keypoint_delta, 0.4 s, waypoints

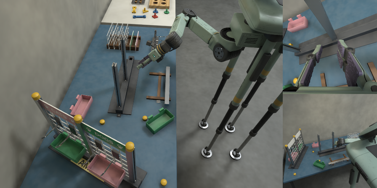R -3 759 900, -71 71 1, 32 31 90, 38. Base. Camera 931, 0 75 66, 100 0 0

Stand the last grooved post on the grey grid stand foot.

R528495506536530483574547450 B500500500
